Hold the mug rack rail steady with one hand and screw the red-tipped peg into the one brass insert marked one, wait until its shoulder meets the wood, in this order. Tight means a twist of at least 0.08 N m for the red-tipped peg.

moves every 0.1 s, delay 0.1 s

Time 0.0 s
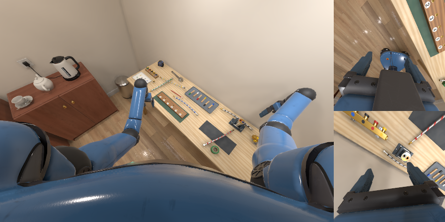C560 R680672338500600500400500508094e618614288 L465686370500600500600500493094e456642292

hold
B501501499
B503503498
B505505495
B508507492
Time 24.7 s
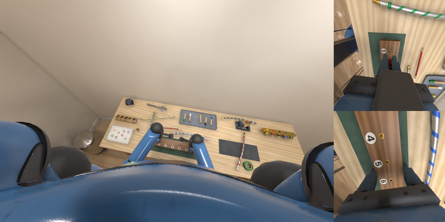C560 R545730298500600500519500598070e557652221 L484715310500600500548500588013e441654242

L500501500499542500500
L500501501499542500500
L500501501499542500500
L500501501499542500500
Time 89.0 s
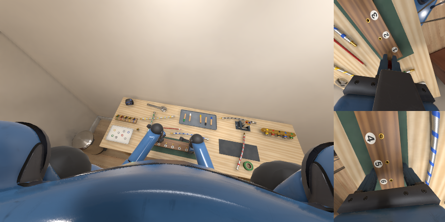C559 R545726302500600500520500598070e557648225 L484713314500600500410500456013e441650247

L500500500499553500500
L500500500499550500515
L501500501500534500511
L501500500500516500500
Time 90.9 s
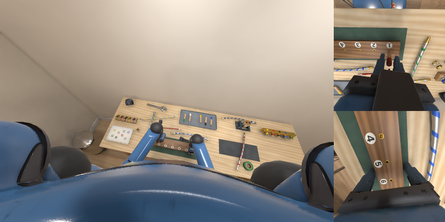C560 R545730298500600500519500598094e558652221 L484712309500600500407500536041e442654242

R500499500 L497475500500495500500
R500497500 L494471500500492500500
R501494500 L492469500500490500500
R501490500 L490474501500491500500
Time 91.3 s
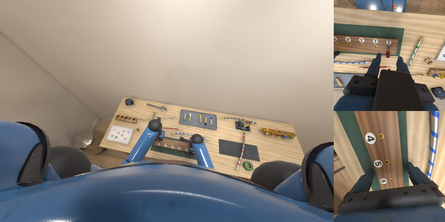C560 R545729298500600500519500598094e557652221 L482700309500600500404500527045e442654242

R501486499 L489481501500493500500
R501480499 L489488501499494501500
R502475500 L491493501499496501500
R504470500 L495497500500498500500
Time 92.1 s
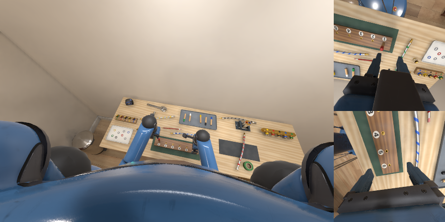C560 R549708297499600500519500598094e556651217 L477692310500600500401500516045e442654241

hold
R500500500
hold
hold
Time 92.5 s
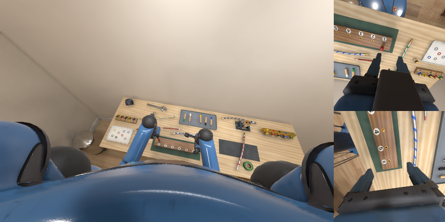C560 R550706297500600500519500598094e556651218 L477692310500600500401500516045e442654241

hold
hold
hold
hold
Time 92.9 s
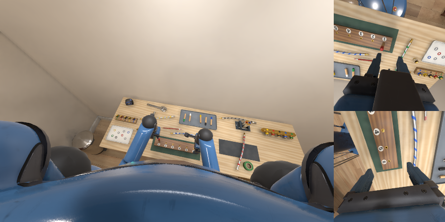C560 R550706297500600500519500598094e556651218 L477692310500600500401500516045e442654241

hold
hold
hold
hold
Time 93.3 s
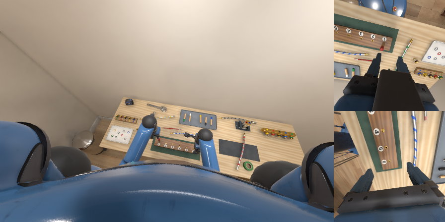C560 R550706297500600500519500598094e556651218 L477692310500600500401500516045e442654241

hold
hold
hold
hold
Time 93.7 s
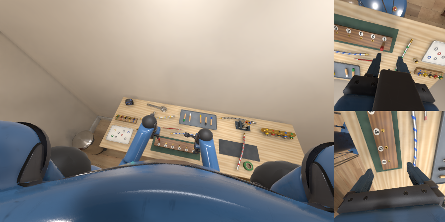C560 R550706297500600500519500598094e556651218 L477692310500600500401500516045e442654241

done
